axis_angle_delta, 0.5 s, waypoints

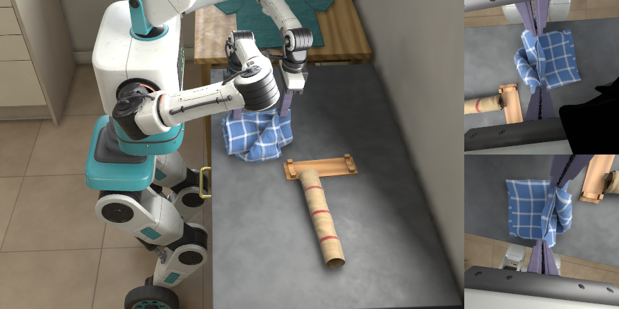R 295 9 891, -7 0 -100, 11 -99 0, 3. L 439 15 893, -11 0 -99, -10 99 1, 3. Base. Camera 276 -1199 1962, 0 70 -72, 100 -2 -1

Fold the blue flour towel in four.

right position: -1.7 7.3 -7.0; rotation: 0.00 0.00 1.00 0.5; gripper: 0.6
left position: -1.8 8.3 -6.4; rotation: -0.13 -0.63 0.77 0.9; gripper: 0.2
base: 0.0 0.0 0.0
